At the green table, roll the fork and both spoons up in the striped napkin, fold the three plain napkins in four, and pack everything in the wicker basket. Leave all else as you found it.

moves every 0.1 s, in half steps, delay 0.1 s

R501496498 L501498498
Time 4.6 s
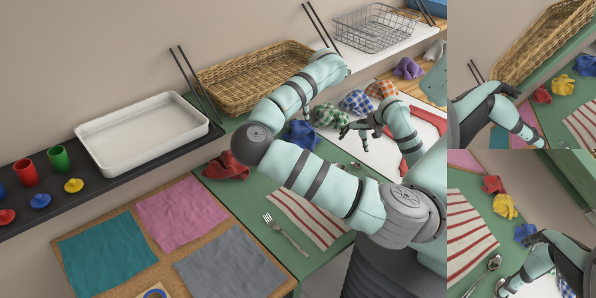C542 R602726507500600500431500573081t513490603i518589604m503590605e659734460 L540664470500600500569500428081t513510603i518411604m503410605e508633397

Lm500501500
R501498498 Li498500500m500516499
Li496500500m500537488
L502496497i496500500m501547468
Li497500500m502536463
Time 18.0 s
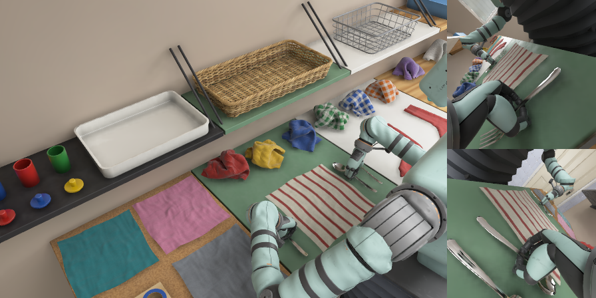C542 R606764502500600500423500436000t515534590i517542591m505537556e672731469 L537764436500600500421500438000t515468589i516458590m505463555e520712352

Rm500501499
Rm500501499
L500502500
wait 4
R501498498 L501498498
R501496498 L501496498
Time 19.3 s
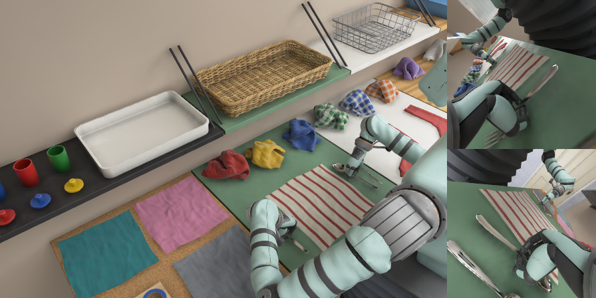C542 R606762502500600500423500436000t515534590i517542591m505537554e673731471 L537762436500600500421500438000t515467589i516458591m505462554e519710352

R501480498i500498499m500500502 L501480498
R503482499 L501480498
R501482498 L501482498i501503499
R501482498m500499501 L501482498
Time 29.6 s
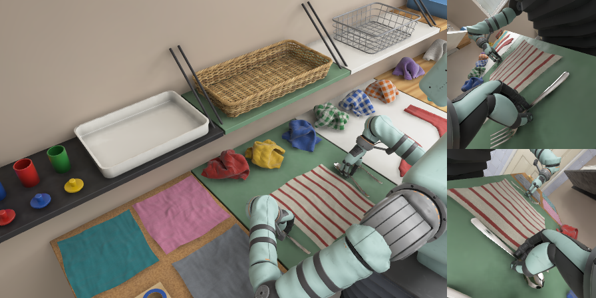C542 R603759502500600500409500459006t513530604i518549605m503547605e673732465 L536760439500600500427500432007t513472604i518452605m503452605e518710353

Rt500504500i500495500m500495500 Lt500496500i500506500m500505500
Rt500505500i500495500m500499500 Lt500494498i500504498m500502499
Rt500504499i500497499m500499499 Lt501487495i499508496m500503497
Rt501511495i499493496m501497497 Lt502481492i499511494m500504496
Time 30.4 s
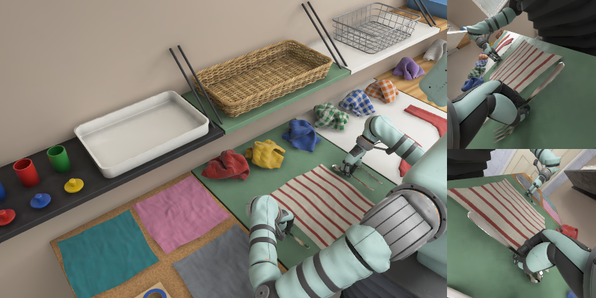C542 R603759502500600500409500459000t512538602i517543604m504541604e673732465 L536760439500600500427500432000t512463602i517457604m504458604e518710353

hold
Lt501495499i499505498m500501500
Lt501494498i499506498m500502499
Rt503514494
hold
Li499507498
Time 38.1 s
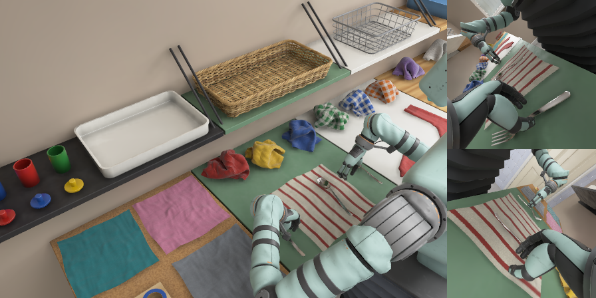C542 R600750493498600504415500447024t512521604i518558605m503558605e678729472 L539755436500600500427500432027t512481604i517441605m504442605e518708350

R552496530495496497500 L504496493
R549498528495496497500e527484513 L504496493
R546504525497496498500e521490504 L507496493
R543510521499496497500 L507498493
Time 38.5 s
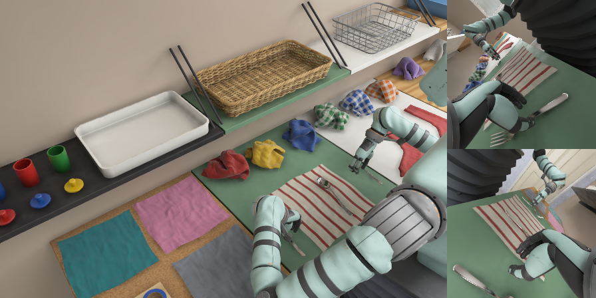C542 R613750501499600500417499444024t512521604i518558605m503558605e688725475 L540755435500600500427500432027t512481604i517441605m504442605e518708348

R538516515501496498500 L506498492
R530518513500496500500 L507498490
R522514510 L506498492
R514506504 L503496495
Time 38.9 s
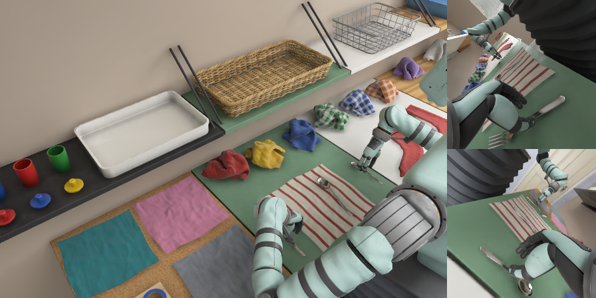C542 R620754505500600500419500442024t512521604i518558605m503558605e691724474 L542755433500600500427500432027t512481604i517441605m504442605e519708347

R507502500
L501498498
hold
hold
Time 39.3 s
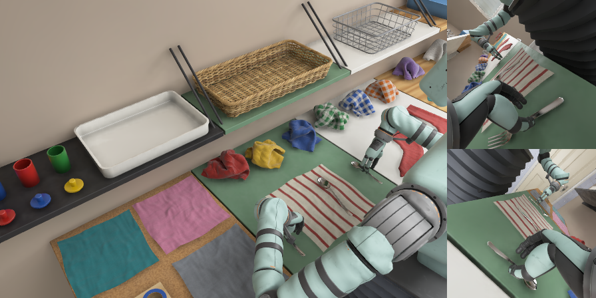C542 R621755505500600500419500442024t512521604i518558605m503558605e692724474 L542755433500600500427500432027t512481604i517441605m504442605e519708347

R502498497 L499498497500504500500
R504498493 L495498497500508500500
R508500491 L493502496500514500500
R509504489 L494504494500518500500
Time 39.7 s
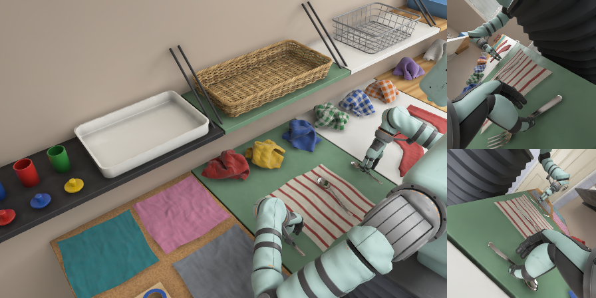C542 R622755504500600500419500442024t512521604i518558605m503558605e692724474 L541755432500600500424500435027t512481604i517441605m504442605e518707347

R507508490 L496508495502518501500
R504512493 L498512496502516501500
R503516495500498500500e490510486 L499516497500510500500
R502518497 L500516500
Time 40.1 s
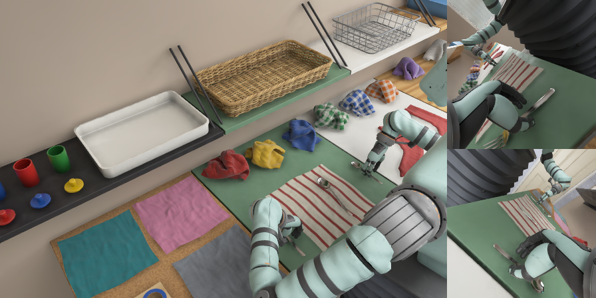C542 R623758503500600500419500442024t512521604i518558605m503558605e693725471 L540758432500600500416500446027t512481604i517441605m504442605e518707349

R502510497 L501508498500502500500
L501500498
hold
hold
Rt501503500i500498500m500498500 Lt500498500i500502500m500502500
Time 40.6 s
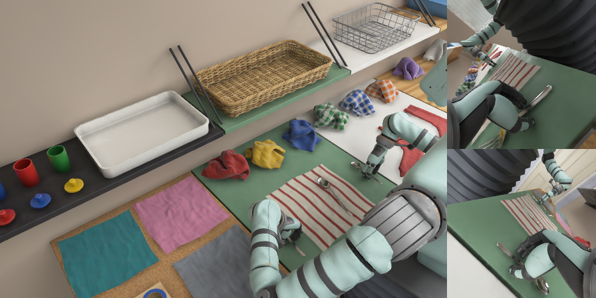C542 R623760502500600500419500441024t512521604i518558605m503558605e692726469 L540760432500600500415500447027t512481604i517441605m504442605e518708350

Rt501505500i500495500m500495500 Lt500495500i500504500m500504500
Lm500504500
Rt500504500i500495500m500495500 Li500504500m500504500
Rt500504500i500495500m500495500 Lt500497500i500504500m500504500
Rt500504500i500495500m500495500 Lt500497500i500504500m500504500
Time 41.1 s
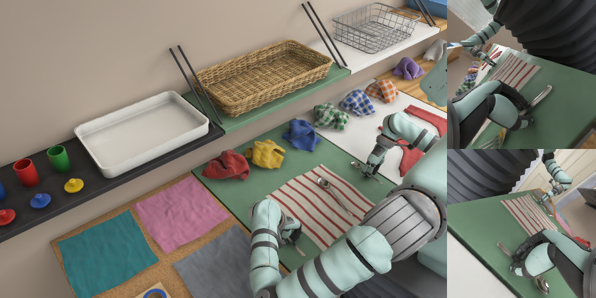C542 R623760502500600500419500441015t513525604i518553605m503553605e692726469 L540760432500600500415500447018t512476604i517445605m504446605e518708350

Rt500505500i500495500m500495500 Lt500497500i500504500m500505500
Rt500505500i500494500m500495500 Lt500497500i500504500m500505500
Rt500505500i500494500m500495500 Lt500497500i500504500m500505500
Rt500506500i500494500m500495500 Lt500497500i500504500m500505500
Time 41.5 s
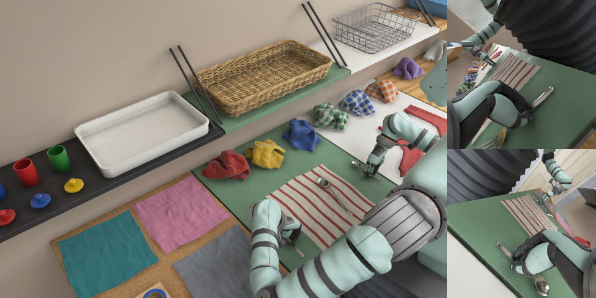C542 R624760502500600500419500441006t512528605i518547606m503546605e692726469 L540760432500600500415500447009t513473604i517451605m504452605e518708350

Rt501507498i500496498m500499499 Lt500501500i500505500m499500500
Rt501514495i499493497m500498498 Li500505500
Rt502519492i499491495m501496497 Lt500497499i500501499m500502499
Lt501489498i500504498m500505499
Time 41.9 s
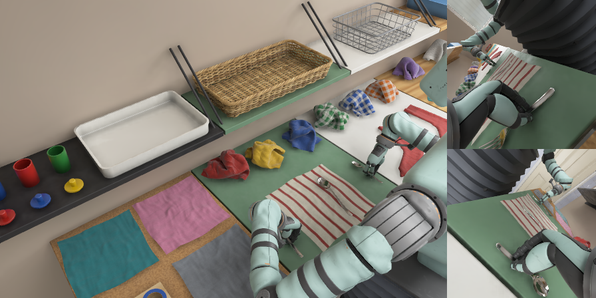C542 R624760502500600500419500441003t513530605i518545606m503545605e692726469 L540760432500600500415500447008t512474604i518455606m503453605e518708350

Ri499488495m501493497 L501498498t502483495i500507497m501506498
Rm500493497 Lt502483494i499509496m500506497
Lt502483494i499510496m501507497
Lm500508496
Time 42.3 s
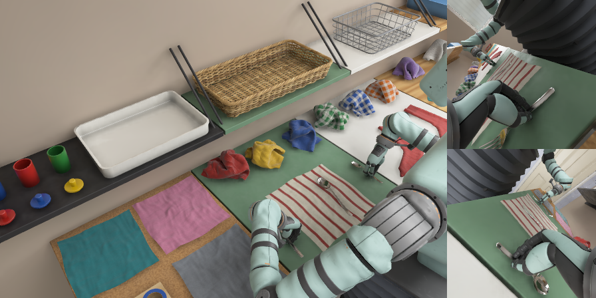C542 R623760502500600500419500441002t513531604i518545605m504545605e692726469 L540760432500600500415500447003t513470604i517455605m503454606e518708350

R500500500 Lt501491497i500504498m500506497
Li500503499m500504498
Lt501492497i500504498m501504498
Lt501491497m501505498
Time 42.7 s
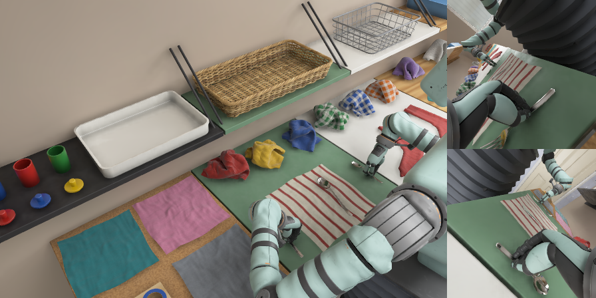C542 R623760502500600500419500441001t513531604i518545606m503545606e692726469 L540759432500600500415500447000t513467603i517458604m503456605e518708350

Lt501490496i499505498
Lt501489496i499506498
hold
Li500506497
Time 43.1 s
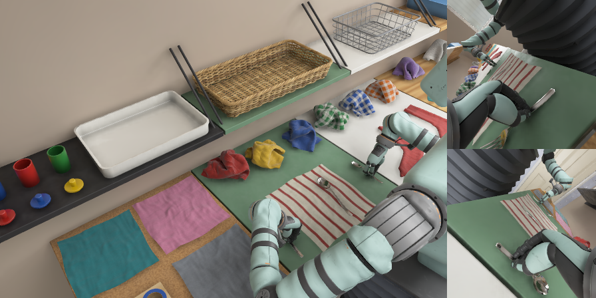C542 R623760502500600500419500441001t513531604i518545605m503545606e692726469 L540759432500600500415500447000t513467603i517459604m504456605e518708350

R500496500 L500500500
R500492500 L500496500
R500486500 L501488498
R501482498t501511496i499493497m500496498 L501480498t501488495
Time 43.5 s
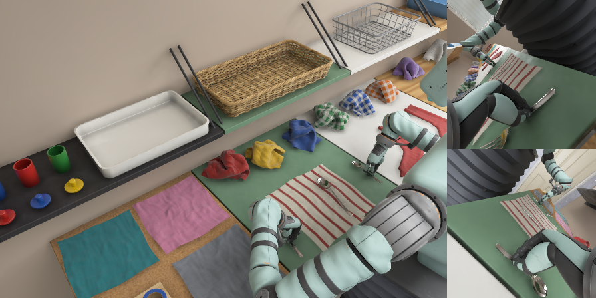C542 R623758503500600500419500441000t513535603i518541604m503543605e693725470 L540758432500600500415500447000t513466603i518459603m504456605e517707350

R502478497t502512496m500496498 L501478498
R501478498t502513495i499492496 L501478498m500504498
R501482498 L501482498
R501488498 L501488498t500501502i500500501m500499501
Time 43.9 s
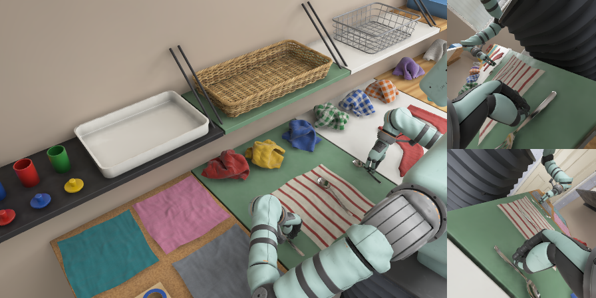C542 R623755503500600500419500441000t512537603i518542605m503542604e694724472 L540755432500600500415500447000t512464602i518458604m504459604e516706349

hold
Lt500500502i500501501m500499501
Lt501498500m500499500
R499498502t502506497i498496498m500501499 L499498502t501501501i500498501m500496501
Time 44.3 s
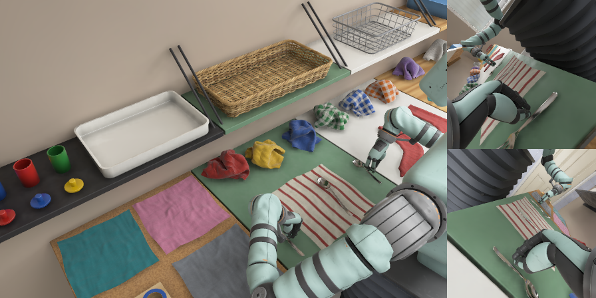C542 R623754502500600500419500441000t512537603i519542604m503542604e694723472 L540754432500600500415500447000t512466605i518457606m504458605e516705349

R497498505t501491501i500509501m500512501 L497498505t500509501i500489501m499488501
R493498514500502500500t500476502i500522502m499521502 L492498509t500517500i500482500m500486500
R487498523500504500500t500474502i500521501m500523502 L487500516500498500500t500517500i500481500m500483500
R485498526500504500500t500481501i499517500 L484500521t500512499i500488499
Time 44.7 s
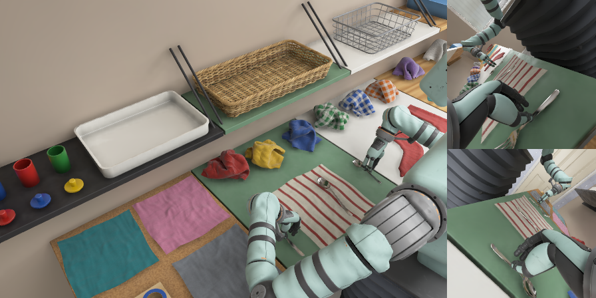C542 R622754505500600500419500442019t512524604i519556606m503556605e693723474 L539754433500600500416500446018t512476605i518445606m503446605e515705351

R486500529502504501500 L483500522m500493500
R486500529502504501500 L481500521500498500500
R484498528500504500500 L483500522
R484498528500504500500e473502516 L483500522502498501500
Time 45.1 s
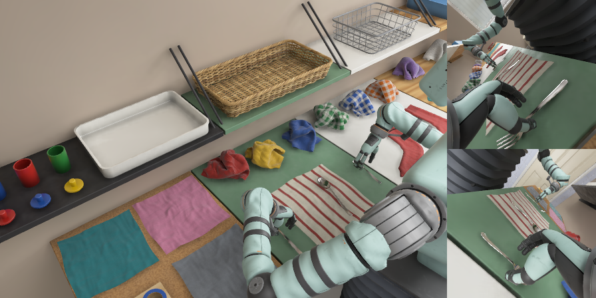C542 R618755512500600499417500445044t512511605i517567606m503568606e688723480 L534755439500600500416500445036t512485605i518436605m504436605e515705357

R485498526503504499500 L482500519502498501500
R488498521503504499500 L487500516
R493498514 L493498510
L495498504
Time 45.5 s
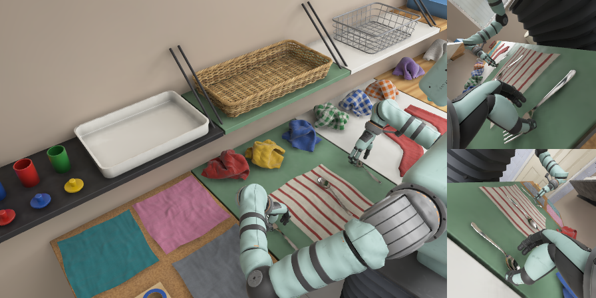C542 R615755518500600500415500447044t512511605i517567606m503568606e684723482 L531755443500600500417500444036t512485604i518436605m504436605e514706361

R500498500
hold
hold
R501500498 L501500498
R501504498 L501504498
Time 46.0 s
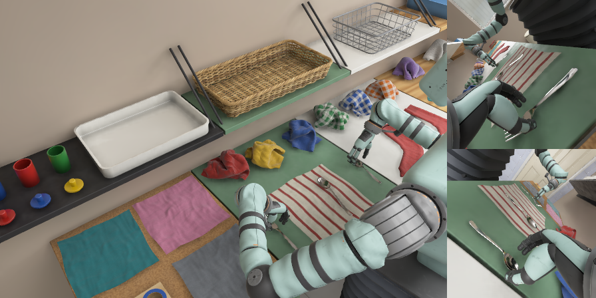C542 R615755518500600500415500447044t512511605i517567606m503568606e684723482 L530755443500600500417500444036t512485604i518436605m504436605e514706361

R501508498 L502508497
R501512498 L502510497
R502512497 L501512498
R502512497 L503512499
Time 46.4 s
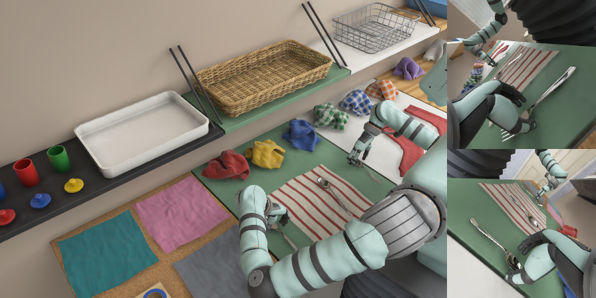C542 R615757518500600500415500447044t512511605i517567606m503568606e683723481 L531758443500600500417500445036t512485604i518436605m504436605e515706361

R501510498 L503508499
R501506498 L501504498
hold
hold
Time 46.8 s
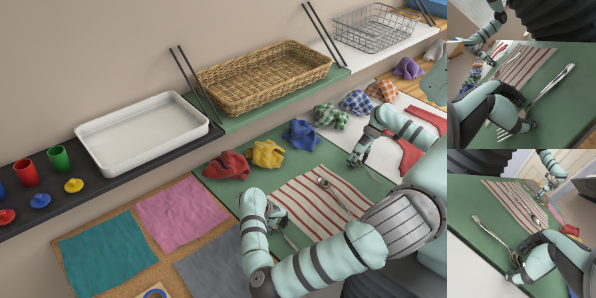C542 R615760518500600500415500447044t512511605i517567606m503567606e683724480 L531760443500600500417500445036t512485604i518436605m504436605e516708361

Rm501500500
hold
Rt500504500i500497500m501497500 Lt500497500i500503500m500503500
Rt500506500i500495500m500495500 Lt500494500i500505500m500505500
Ri500495500m500495500 Li500505500m500505500
Rt500505500i500494500m500495500 Lt500495500i500505500m500505500
Rt500504500i500494500m500495500 Lt500496500i500505500m500505500
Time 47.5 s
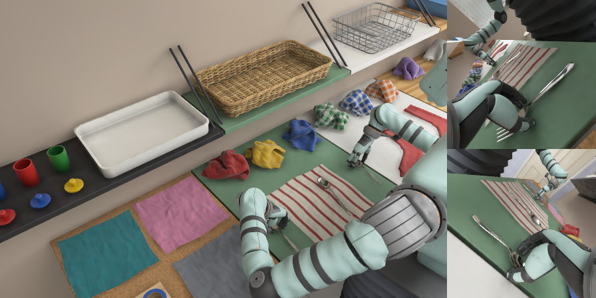C542 R615760517500600500415500447035t513516605i517564606m504563605e683724480 L531760443500600500417500444026t513480605i518441605m504441605e516708361

Rt500504500i500494500m500495500 Lt500496500i500505500m500505500
Rt500504500i500493500m500495500 Lt500495500i500505500m500505500
Rt500505500i500493500m500495500 Li500505500m500506500
Rt500505500i500493500m500495500 Lt500495500i500506500m500506500
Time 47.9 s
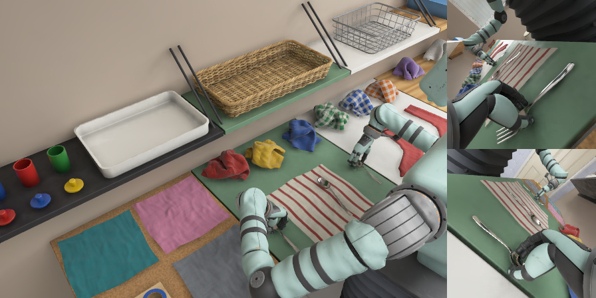C542 R615760517500600500415500447025t513520605i517559606m504557606e683724480 L531760443500600500417500444016t513476605i518447605m504447606e516708361

Rt500505500i500492499m500494500 Lt500499500i500506500m500501500
Rt500505500i500491499m500494500 Li500506500
Rt500499500i500492500m500494500 Lt500500499i500506500
Ri500494500m500494500 Lt500496499i499503499m500503499
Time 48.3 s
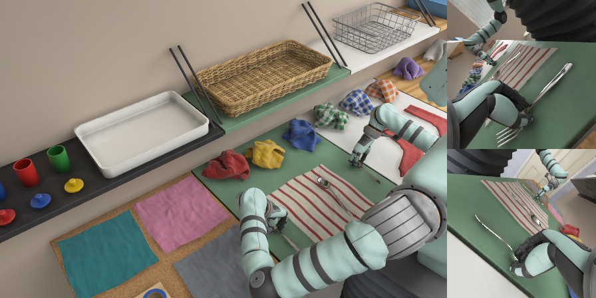C542 R615760517500600500415500447013t513525605i518550606m504550606e683724480 L531760443500600500417500445012t513476605i518453606m504448606e516708361

Ri500500499m500494499 Lt501491498i499503498m500504498
Rm500494500 Lt501487497i499505497m500505498
Rt500507499i500495499m500499499 Lt501487496
Rt501510498i500492499m500500499 Li500505498
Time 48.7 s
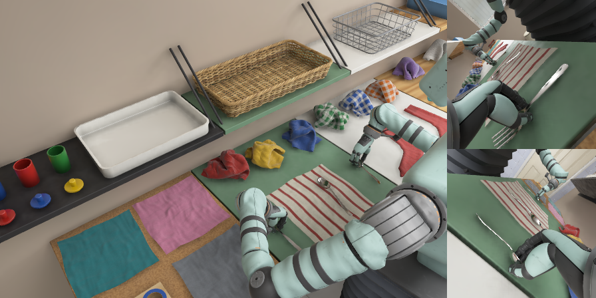C542 R615760517500600500415500447011t513522605i518549605m504544606e683724480 L531760443500600500417500444000t513468603i517457604m504452604e516708361

Lm500502500
Rt500508498i500493498m500499499
Rt500507498m500497499
Rt501508498i499494498
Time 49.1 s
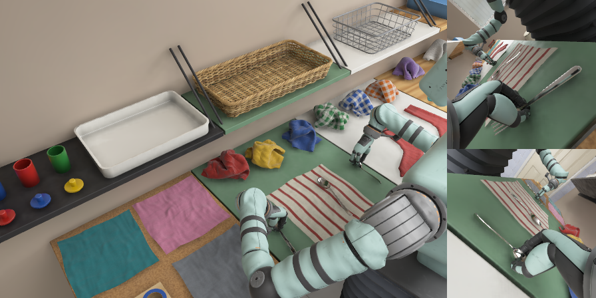C542 R615760518500600500415500447002t513529604i518543605m504544605e683724480 L531760443500600500417500444000t513465602i518458604m504454604e516708361

Rt501509497i499494498m500497499 Lt501496499
Rm500497499
Rt501510497 Lt501495499
Rm500497499 Li499504499
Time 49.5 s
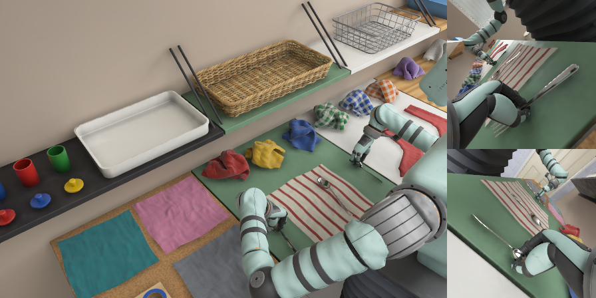C542 R615760518500600500415500447001t513529604i518542605m504544605e683724480 L531760443500600500417500444000t513466602i518458604m504454604e516708361

Lm500501500
Li499505498
Lt501495498m500502499
R500494500 L501494498
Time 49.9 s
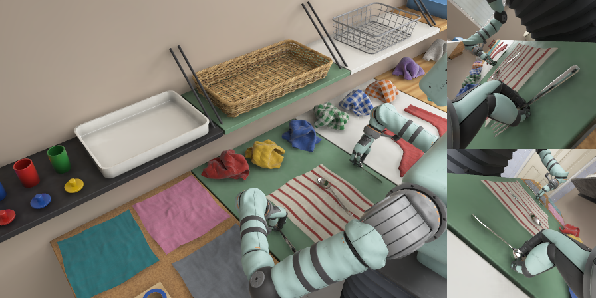C542 R615760518500600500415500447001t513529604i518542605m503543605e683724480 L531760443500600500417500444000t513465603i517458604m504455604e516708361

R500490500 L501490498i500505498
R501486498 L501486498
R501482498 L501482498
R501480498 L501478498
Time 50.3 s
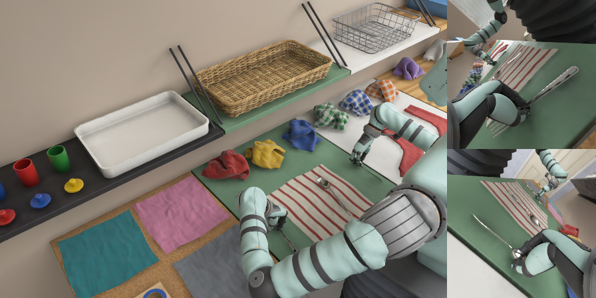C542 R615759518500600500415500447001t513529604i518542605m503543605e683724481 L531759443500600500417500444000t513465603i517458604m504456604e516707361

R501478498e499498504 L501478498
R501478498 L501478498
R501480498 L501480498
R501484498 L501484498
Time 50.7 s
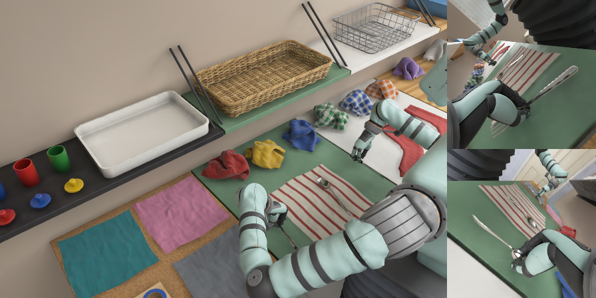C542 R615754518500600501415500447001t513529604i518542605m503543605e684722482 L531754443500600500417500444000t513465602i517458604m504456604e514705360

R501488498 L501488498
hold
hold
hold
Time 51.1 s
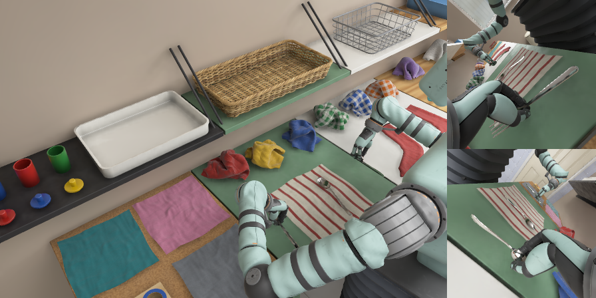C542 R615753518500600500415500447001t513529604i518542605m503543605e684722483 L531752443500600500417500444000t513465602i517458604m504456604e513704360

R498496496 L500496500
R494494491
R489494483 L502494501
R484492477 L503492502
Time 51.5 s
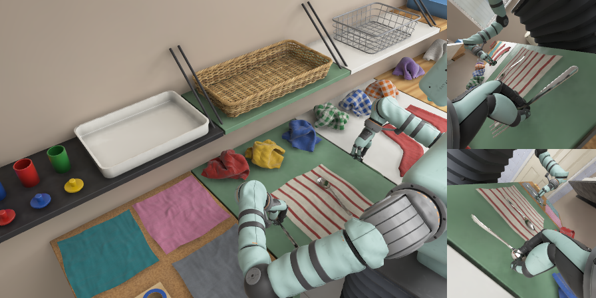C542 R614752517500600500415500447001t513529604i518542605m503543605e684722483 L531752443500600500417500444000t513465602i517458604m504456604e513704360

R478492471 L505492503
R478492468 L507492504
R476492467e486510488 L507494504
R476494467e482512488 L508494506
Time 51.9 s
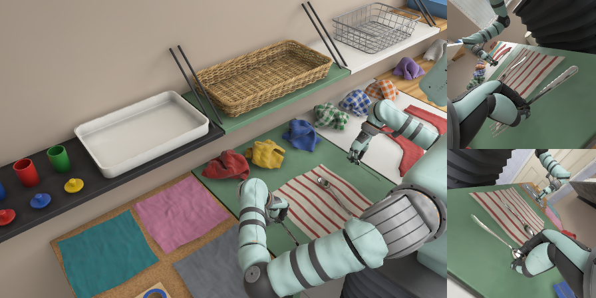C542 R608751510500600501415501447001t513529604i518542605m503543605e682724481 L532751445500600500417500444000t513465602i517458604m504456604e513704362

R476494467 L508492506
R476494467499500502500 L507492507
R475496469 L507492507
R475496469 L510494507
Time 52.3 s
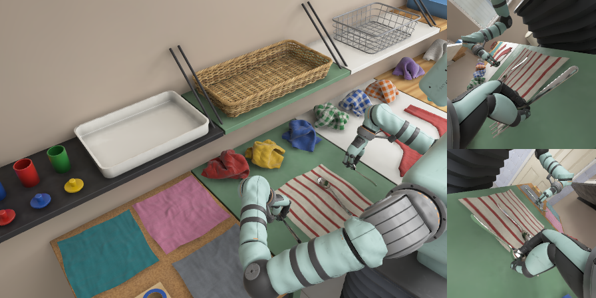C542 R603751503500600500415500447001t513529604i518542605m503543605e679726479 L533750447500600500417500444000t513465602i517458604m504456604e513704363

R476498467 L512494508500498500500
R475498465500502500500e479512484 L512494508500496500500
R474498463e476514482 L512494508500496500500
R470500461e476512482 L512494510500496500500
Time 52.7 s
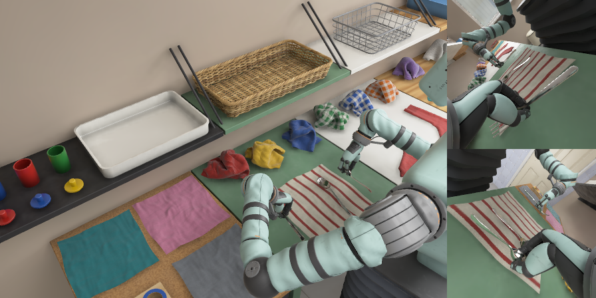C542 R597751495500600500415500448001t513529604i518542605m503543605e676728476 L536750449500600500418500443000t513465602i517458604m504456604e513704365

R470502461e478510483 L514494512500496500500
R474504463e478510483 L515494510
R476506467 L517494511500496500500
R478506471499502502500 L517494514
